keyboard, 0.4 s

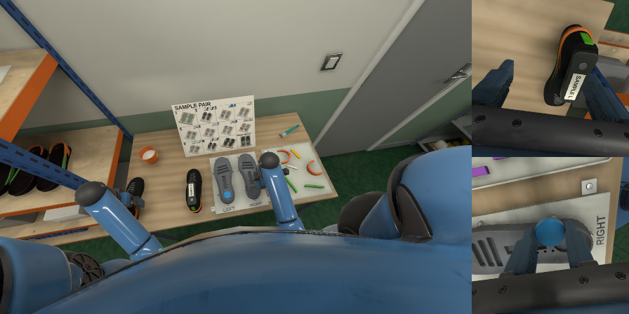R 126 776 300, 1 100 1, 18 0 -98, 38. L -450 710 170, -8 99 8, -98 -6 -18, 94. Base. Head -10 60. Camera 852, 0 87 50, 100 0 0

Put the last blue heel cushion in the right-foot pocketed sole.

R> a32 f12 s22 x10
